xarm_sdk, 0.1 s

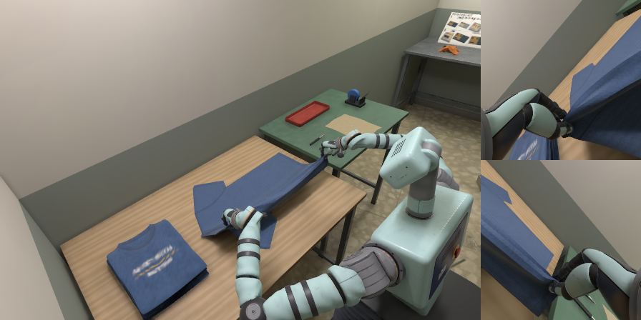R 583 -304 144, 23 0 -97, 97 0 23, 2, tips 14 29 105, 18 42 105, 3 44 106. L 577 307 142, 24 0 -97, -97 0 -24, 1, tips 13 -28 105, 18 -42 106, 1 -42 105. Base. Camera -49 726 1027, 62 -49 -61, -66 -75 -7
right.set_servo_cartesian([583.5, -304.5, 144.1, 166.6, 0.2, 90.1])
right.set_gripper_position(18)
right.move_thumb(13.5, 28.5, 105.1)
right.move_index(18.1, 41.9, 105.4)
right.move_middle(3.2, 43.8, 105.6)
left.set_servo_cartesian([577.1, 307.0, 142.4, -166.3, 0.2, -89.9])
left.set_gripper_position(14)
left.move_thumb(13.1, -28.5, 105.3)
left.move_index(18.3, -42.5, 105.6)
left.move_middle(1.4, -42.2, 104.9)
base.move(0.0, 0.0, 0.0)

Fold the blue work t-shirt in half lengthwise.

right.set_servo_cartesian([579.2, -304.5, 172.8, 162.7, 0.0, 90.6])
right.set_gripper_position(0)
right.move_thumb(17.3, 63.7, 86.3)
right.move_index(14.7, 18.6, 92.3)
right.move_middle(4.4, 32.3, 98.6)
left.set_servo_cartesian([572.6, 306.9, 171.0, -163.2, 0.3, -89.8])
left.set_gripper_position(0)
left.move_thumb(17.0, -65.0, 85.7)
left.move_index(13.9, -18.1, 91.2)
left.move_middle(4.7, -32.1, 98.7)
